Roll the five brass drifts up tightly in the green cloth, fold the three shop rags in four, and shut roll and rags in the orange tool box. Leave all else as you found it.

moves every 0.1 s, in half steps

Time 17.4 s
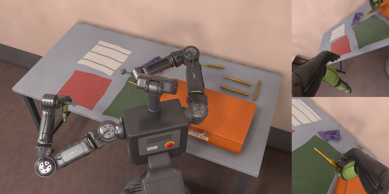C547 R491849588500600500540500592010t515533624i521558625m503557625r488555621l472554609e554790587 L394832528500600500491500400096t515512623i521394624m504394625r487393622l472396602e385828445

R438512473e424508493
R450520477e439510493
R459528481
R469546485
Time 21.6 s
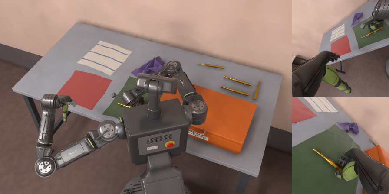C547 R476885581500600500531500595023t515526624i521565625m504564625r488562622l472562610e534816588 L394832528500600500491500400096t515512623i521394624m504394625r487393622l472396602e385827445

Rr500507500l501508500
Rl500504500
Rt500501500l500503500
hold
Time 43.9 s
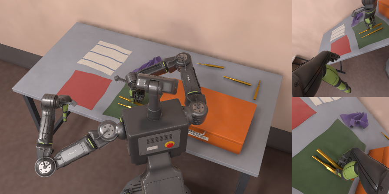C547 R476877586488594468533534588010t516533624i520559626m504558626r488555621l472555609e546803590 L394832528500600500491500400096t515512623i521394624m504394625r487393622l472396602e385828445

hold
hold
R503502500
R503508500
R503514500498498499500
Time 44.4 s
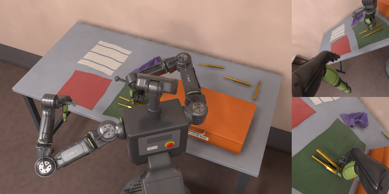C547 R476878586488594468533534588010t516533624i520559626m504558626r488555621l472555609e546804590 L394832528500600500491500400096t515512623i521394624m504394625r487393622l472396602e385828445

R501516498500496500500
R501516498
R501514498500498500500t500520493m501495498r500499499
R503510500
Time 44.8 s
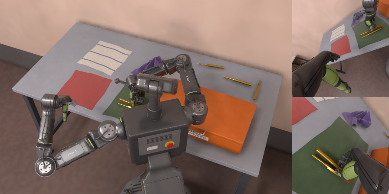C547 R476882586489594468531534589010t516533624i520559626m504558626r488556621l472555609e546806590 L394832528500600500491500400096t515512623i521394624m504394625r487393622l472396602e385828445

R503506500499498502500
hold
hold
hold
R501498498t500510497i500493498m500497499r500499500
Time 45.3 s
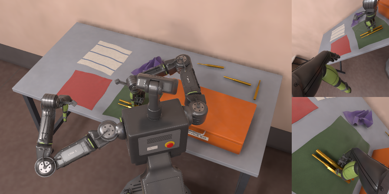C547 R476883586489594467530535589011t515533624i520559626m504558626r488556621l472555609e546807590 L394832528500600500491500400096t515512623i521394624m504394625r487393622l472396602e385828445

Rt501500500i500500501m500499500r500500501
Rt500498500i500502500m500502500r500502500l500502500
Rt500496500i500504500m500504500r500505500l500505500
Rt499492500i500509499m500510500r500509499l500510500
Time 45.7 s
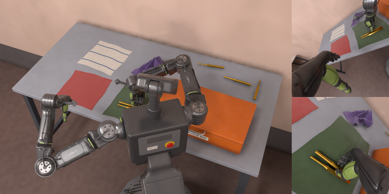C547 R476883586489594467530535589014t516531624i520560626m504560626r488558621l472557609e546807590 L394832528500600500491500400096t515512623i521394624m504394625r487393622l472396602e385828445

Rt500494500i500507500m500508500r500510500l500509500
Rt500497500l500509500
Ri501501500l500506500
hold
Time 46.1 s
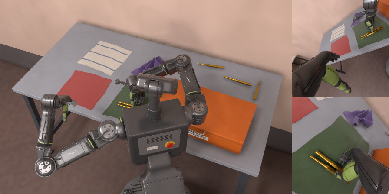C547 R476883586489594467530535589027t515526624i520567626m504568626r488568621l472568609e546807590 L394832528500600500491500400096t515512623i521394624m504394625r487393622l472396602e385828445

Rm500499499
hold
hold
hold
R502480501t500496500i500504500m500505500r500504500l500505500
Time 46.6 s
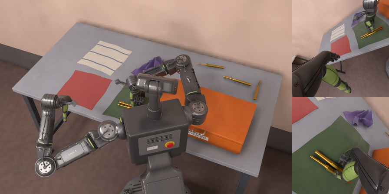C547 R476883586489594467530535589026t515526624i521567626m504567625r488568621l472569609e546807590 L394832528500600500491500400096t515512623i521394624m504394625r487393622l472396602e385828445

R503458500
R506436499504502498500e500456493
R510422500507504497500e504446491
R526416501510504497500e517446490
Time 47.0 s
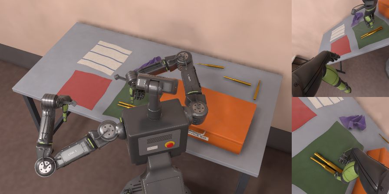C547 R477871586489595470532532589034t515522624i521571626m504572625r488572621l472574609e547799589 L394832528500600500491500400096t515512623i521394624m504394625r487393622l472396602e385828445

R547418503511506495500e534446490
R564424506513506495500
R573432507513506495500
R575450509512506494500
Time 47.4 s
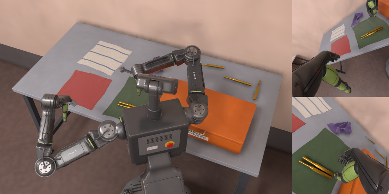C547 R489855588491598480536522590034t515522624i521571626m504572625r488572621l472574609e558788587 L394832528500600500491500400096t515512623i521394624m504394625r487393622l472396602e385828445

R574464513512506494500
R575476516511504495500
R575484519508502496500
R580486522505500496500e574492481
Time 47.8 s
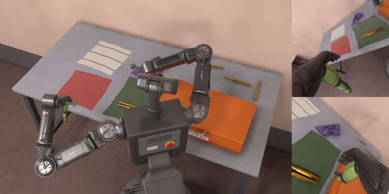C547 R505849591494599488540514591034t515522624i521571626m504572625r488572621l472574609e572785584 L394832528500600500491500400096t515512623i521394624m504394625r487393622l472396602e385828445

R583488524505500496500
R585488525508500496500
R587490529508500496500
R589490531507502497500
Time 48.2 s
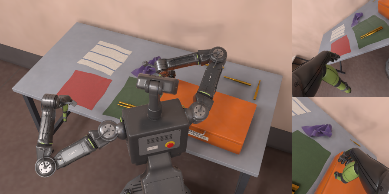C547 R523847597497600493540508591034t515522624i521571626m504572625r488572621l472574609e590786579 L394832528500600500491500400096t515512623i521394624m504394625r487393622l472396602e385828445

R589494531507502497500
R589494531508500496500e577520456
R589494531508500496500e573522451
R587496529507500497500e570530449
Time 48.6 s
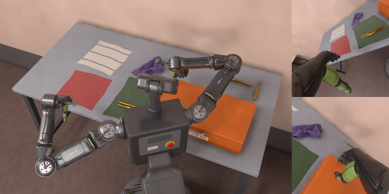C547 R540846603499600497540503591034t515522624i521571626m504572625r488572621l472574609e608791570 L394832528500600500491500400096t515512623i521394624m504394625r487393622l472396602e385828445

R585498528504502498500e565536450
R588500528e562538446
R591500530
R593500531501500498500
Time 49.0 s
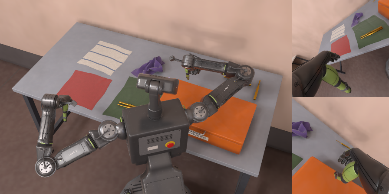C547 R561846610499600499541501591034t515522624i521571626m504572625r488572621l472574609e622800558 L394832528500600500491500400096t515512623i521394624m504394625r487393622l472396602e385828445

R597502532
R599502533
R601502534
R599502533
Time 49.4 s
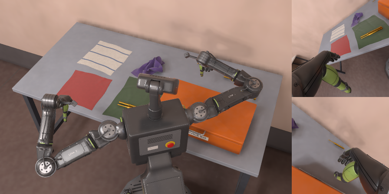C547 R583846617500600500541500591034t515522624i521571626m504572625r488572621l472574609e631809546 L394832528500600500491500400096t515512623i521394624m504394625r487393622l472396602e385828445

R600504531500502500500
R597504532
R596504534
R591506530
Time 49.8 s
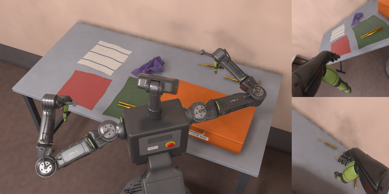C547 R604847624500600499542501591034t515522624i521571626m504572625r488572621l472574609e634814538 L394832528500600500491500400096t515512623i521394624m504394625r487393622l472396602e385828445

R590506529501502498500
R584508530
R581508528
R573510525
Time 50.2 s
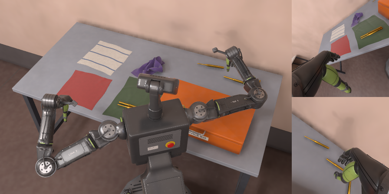C547 R623849630500600499542501591034t515522624i521571626m504572625r488572621l472574609e635816536 L394832528500600500491500400096t515512623i521394624m504394625r487393622l472396602e385828445

R566510524
R557510523
R551512518
R543518516501502498500
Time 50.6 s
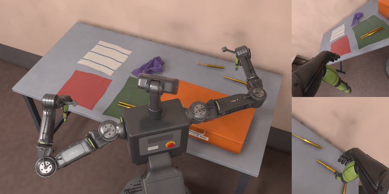C547 R635852634500600499542501591034t515522624i521571626m504572625r488572621l472574609e634815538 L394832528500600500491500400096t515512623i521394624m504394625r487393622l472396602e385828445

R536528515
R528550515
R524572512
R519580508502502501500
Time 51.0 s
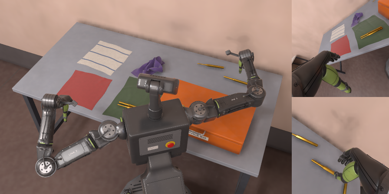C547 R643861637501600500543500590034t515522624i521571626m504572625r488572621l472574609e634815539 L394832528500600500491500400096t515512623i521394624m504394625r487393622l472396602e385828445

R513574506
R509558504
R503540502
R499520502500500500500
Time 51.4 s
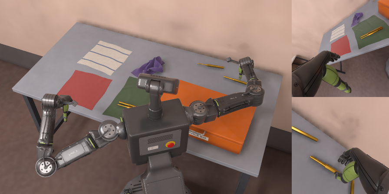C547 R646876638500600500544500590034t515522624i521571626m504572625r488572621l472574609e633816541 L394832528500600500491500400096t515512623i521394624m504394625r487393622l472396602e385828445

hold
R500498500
hold
R500498500
R498504499
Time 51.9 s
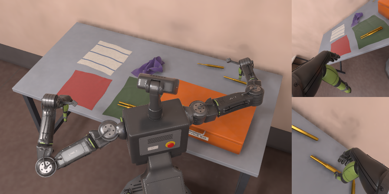C547 R646877638500600500544500590034t515522624i521571626m504572625r488572621l472574609e633816541 L394832528500600500491500400096t515512623i521394624m504394625r487393622l472396602e385828445

R498510499
R498518499
R496524499
R497526498
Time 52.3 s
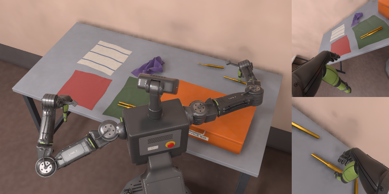C547 R646881637500600500544500590034t515522624i521571626m504572625r488572621l472574609e633816541 L394832528500600500491500400096t515512623i521394624m504394625r487393622l472396602e385828445

R497526498
R497522498
R497518498
R497512500
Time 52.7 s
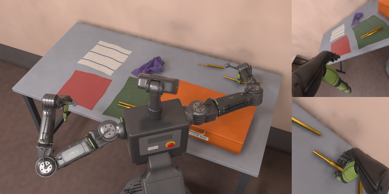C547 R646886637500600500544500590034t515522624i521571626m504572625r488572621l472574609e633817542 L394832528500600500491500400096t515512623i521394624m504394625r487393622l472396602e385828445

R497508500
hold
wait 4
Rt500505500i500494500m500496500r500496500l500494500
hold
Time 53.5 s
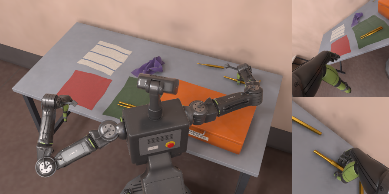C547 R646887637500600500544500590033t515523624i521571626m504571625r488571621l472573609e632817542 L394832528500600500491500400096t515512623i521394624m504394625r487393622l472396602e385828445

R500502500t500505500m500496500r500496500
Rt500504500i500494499m500496500r500496500l500495500
Rt500504500i500494500m500496500r500496500l500495500
Rt500504500i500495500m500496500r500496500l500495500
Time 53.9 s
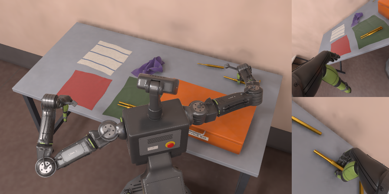C547 R645887637500600500544500590023t515527624i521564625m504566625r488566621l472566609e632817542 L394832528500600500491500400096t515512623i521394624m504394625r487393622l472396602e385828445

Rt500505500i500501500m500496500r500496500l500495500
Rt500505500m500496501r500496500l500495500
Rt500503500i500502500m500496500r500496500l500495500
Rt500500499m500495500r500496500l501495500
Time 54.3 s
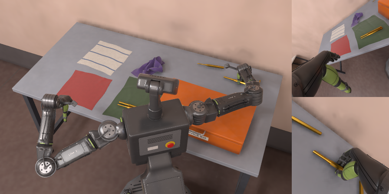C547 R645887637500600500544500590017t515530625i521563625m504561626r488560621l472559609e632817542 L394832528500600500491500400096t515512623i521394624m504394625r487393622l472396602e385828445

Rt500502499m500499499r500496500l501499500
Rt500511497i500496499m500498499
Rt501519495i499492497m500497498
Rt502523493i499489497m500495498r500497499
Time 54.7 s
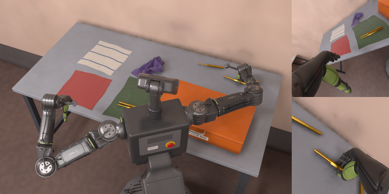C547 R646887637500600500544500590012t516533624i521561625m504560625r488558622l473558609e632817542 L394832528500600500491500400096t515512623i521394624m504394625r487393622l472396602e385828445

Rt501520493m500494497r500496498
Ri500491497m500493497
hold
hold
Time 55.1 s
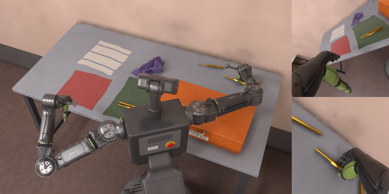C547 R646887637500600500544500590011t516534624i521561625m504559625r487557621l473558609e632817542 L394832528500600500491500400096t515512623i521394624m504394625r487393622l472396602e385828445

R499496502
R499490502
R499480502
R499470502
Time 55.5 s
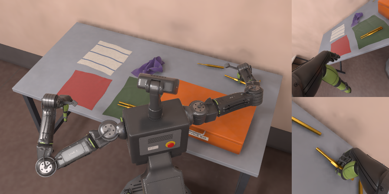C547 R646885637500600500544500590011t516535624i521561625m504559625r487557621l473558609e633817542 L394832528500600500491500400096t515512623i521394624m504394625r487393622l472396602e385828445

R498460499
R498452499
R497448500
R497444500
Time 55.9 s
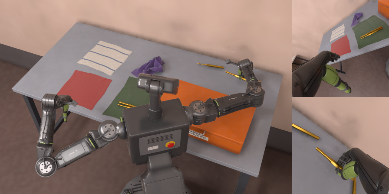C547 R646877637500600500544500590011t516535624i521561625m504559625r487557621l473558609e633816540 L394832528500600500491500400096t515512623i521394624m504394625r487393622l472396602e385828445

R491432499
R483420496t499519493i499490496r501498500
R469414493497498500500
R453416491494496501500
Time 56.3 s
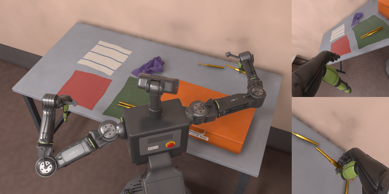C547 R642861636500600500543500590011t516535624i520561625m504559625r488557621l473558609e634816538 L394832528500600500491500400096t515512623i521394624m504394625r487393622l472396602e385828445

R435428491493494503500
R424442490493494503500
R423462488494496501500
R423480485496498502500
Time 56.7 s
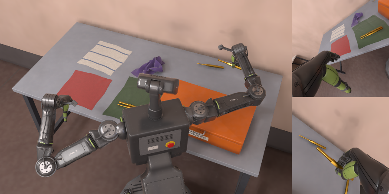C547 R627849633499600496540505591011t516535624i520561625m504559625r488557622l473558609e633814540 L394832528500600500491500400096t515512623i521394624m504394625r487393622l472396602e385828445

R423490480
R421492476496500502500
R419492472
R417492471497500500500t498518493i500490497r500497499
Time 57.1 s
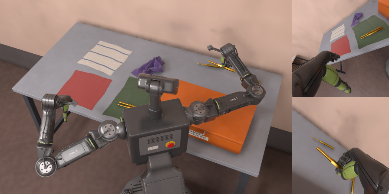C547 R613847629497600494540507591011t516535624i520561625m504559625r488557622l473558609e633814541 L394832528500600500491500400096t515512623i521394624m504394625r487393622l472396602e385828445

R416494470497500500500
R414494469496500502500e490486518
R414494466e487482522
R412494465496498502500
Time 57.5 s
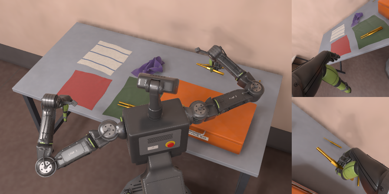C547 R592846621497600492540508591011t516535624i520561625m504559625r488557622l473558609e631811545 L394832528500600500491500400096t515512623i521394624m504394625r487393622l472396602e385827444

R410496464
R410494464
R412496465497500500500
R411496467496500502500e471472545
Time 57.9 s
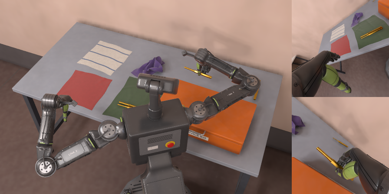C547 R573846613496599491539510591011t516535624i520561625m504559625r488557622l473558609e627808553 L394832528500600500491500400096t515512623i521394624m504394625r487393622l472396602e385828445

R410498468496500502500e462468551
R410496468496500502500e455468554
R411498469e448472556
R414498473497500500500e444470556
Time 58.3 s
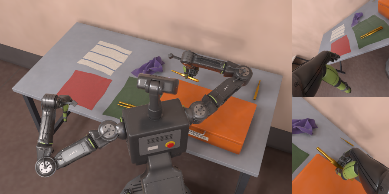C547 R553845606495599489539512591011t516535624i520561625m504559625r488557622l473558609e617801564 L394832528500600500491500400096t515512623i521394624m504394625r487393622l472396602e385828445

R412498475496498502500t497518493e436474556
R410498478495498504500e429472553
R406502480493498503500
R402502483493496503500
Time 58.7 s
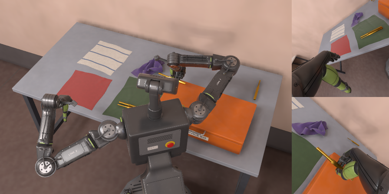C547 R533846601494599485538516591011t515535624i520561625m504559625r488557622l473558609e602795576 L394832528500600500491500400096t515512623i521394624m504394625r487393622l472396602e385828445

R399504483493496503500
R398506485495496504500
R400508486495496504500e405490534
R403510485495496504500e407490525
